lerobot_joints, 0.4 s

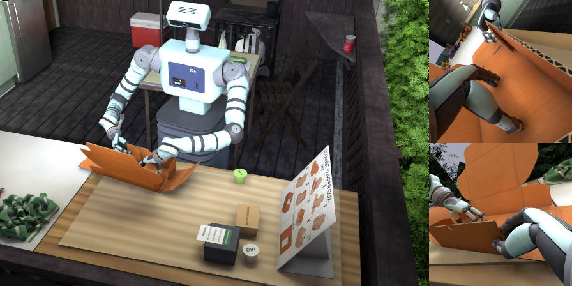R joints 6 32 -15 112 85 -45 46, 432 -115 49, -1 92 -38, 100 1 1, 0, tips 12 35 101, 16 47 103, 4 47 103. L joints 58 30 -48 75 107 -78 -26, 509 28 23, 2 -3 -100, -2 100 -3, 80, tips 13 6 103, 18 -89 104, 3 -84 106. Torso joints 304. Base. Camera 1875 839 1263, -77 -30 -56, -38 92 4
{"right_j1.pos": 6.5, "right_j2.pos": 32.5, "right_j3.pos": -15.3, "right_j4.pos": 111.5, "right_j5.pos": 84.7, "right_j6.pos": -45.0, "right_j7.pos": 45.8, "right_grip.pos": 0, "right_thumb_x.pos": 11.7, "right_thumb_y.pos": 34.8, "right_thumb_z.pos": 101.0, "right_index_x.pos": 16.5, "right_index_y.pos": 47.2, "right_index_z.pos": 103.0, "right_middle_x.pos": 4.0, "right_middle_y.pos": 46.8, "right_middle_z.pos": 102.6, "left_j1.pos": 57.7, "left_j2.pos": 29.5, "left_j3.pos": -48.2, "left_j4.pos": 75.4, "left_j5.pos": 107.0, "left_j6.pos": -78.0, "left_j7.pos": -25.7, "left_grip.pos": 99, "left_thumb_x.pos": 12.8, "left_thumb_y.pos": 5.6, "left_thumb_z.pos": 103.0, "left_index_x.pos": 17.7, "left_index_y.pos": -89.4, "left_index_z.pos": 104.1, "left_middle_x.pos": 2.9, "left_middle_y.pos": -84.2, "left_middle_z.pos": 105.6, "t1.pos": 304.5, "forward.pos": 0.0, "left.pos": 0.0, "turn_left.pos": 0.0}

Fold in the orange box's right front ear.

{"right_j1.pos": 5.8, "right_j2.pos": 36.1, "right_j3.pos": -12.8, "right_j4.pos": 109.2, "right_j5.pos": 94.0, "right_j6.pos": -45.3, "right_j7.pos": 39.5, "right_grip.pos": 0, "right_thumb_x.pos": 10.7, "right_thumb_y.pos": 34.8, "right_thumb_z.pos": 101.0, "right_index_x.pos": 15.1, "right_index_y.pos": 48.2, "right_index_z.pos": 102.4, "right_middle_x.pos": 3.4, "right_middle_y.pos": 47.4, "right_middle_z.pos": 101.8, "left_j1.pos": 58.2, "left_j2.pos": 28.5, "left_j3.pos": -49.4, "left_j4.pos": 73.7, "left_j5.pos": 106.5, "left_j6.pos": -78.8, "left_j7.pos": -25.3, "left_grip.pos": 100, "left_thumb_x.pos": 13.5, "left_thumb_y.pos": 5.0, "left_thumb_z.pos": 103.8, "left_index_x.pos": 17.4, "left_index_y.pos": -88.6, "left_index_z.pos": 104.4, "left_middle_x.pos": 6.2, "left_middle_y.pos": -98.2, "left_middle_z.pos": 104.7, "t1.pos": 303.9, "forward.pos": -0.1, "left.pos": 0.2, "turn_left.pos": 0.0}
